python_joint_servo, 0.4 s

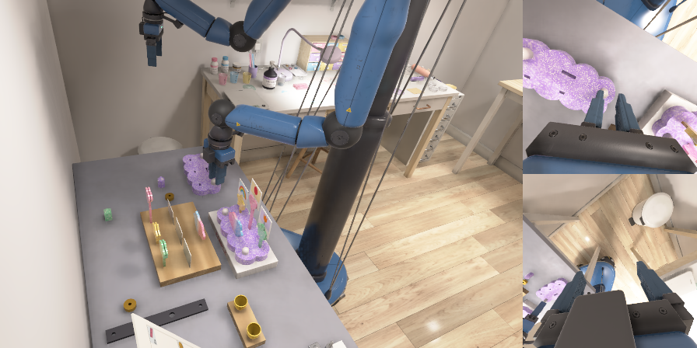R joints 19 24 90 0 -114 -11, 539 -375 248, 0 0 -100, -14 -99 0, 94. L joints -29 -8 95 0 -87 59, 346 71 55, 0 0 -100, -50 86 0, 24. Torso joints 831. Base. Camera 464 910 742, -23 -76 -61, -97 18 14
right.servo_j([0.334, 0.417, 1.568, 0.003, -1.987, -0.194])
right.gripper.move(0.094)
left.servo_j([-0.500, -0.140, 1.664, -0.002, -1.522, 1.026])
left.gripper.move(0.024)
torso.move(0.831)
base.move(0.000, 0.000, 0.000)

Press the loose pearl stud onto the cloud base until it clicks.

right.servo_j([0.333, 0.421, 1.559, 0.002, -1.983, -0.193])
left.servo_j([-0.490, -0.139, 1.617, -0.002, -1.478, 1.017])
